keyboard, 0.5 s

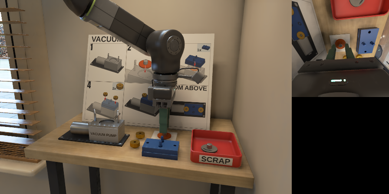R 51 237 571, 0 100 0, -23 0 -97, 30. Camera 273, 0 26 97, 100 0 0

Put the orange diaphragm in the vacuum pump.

> f11 x30
